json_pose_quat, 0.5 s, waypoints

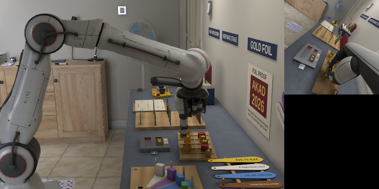R 610 55 893, 3 8 -100, 45 89 8, 6, tips 22 47 176, 23 86 177, 9 64 89, -14 61 79, -31 59 72. Base. Camera 86 -990 1298, 33 92 -23, 94 -34 -3
{"arm": {"position": [0.610, 0.055, 0.893], "rotation": [0.004, 0.230, 0.972, 0.040], "gripper": 0.006, "thumb": [0.022, 0.047, 0.176], "index": [0.023, 0.086, 0.177], "middle": [0.009, 0.064, 0.089], "ring": [-0.014, 0.061, 0.079], "little": [-0.031, 0.059, 0.072]}, "base": [0.000, 0.000, 0.000]}

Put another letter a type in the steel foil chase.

{"arm": {"position": [0.603, 0.099, 0.896], "rotation": [0.041, 0.518, 0.852, 0.060], "gripper": 0.000, "thumb": [0.025, 0.073, 0.168], "index": [0.026, 0.062, 0.168], "little": [-0.030, 0.059, 0.072]}}
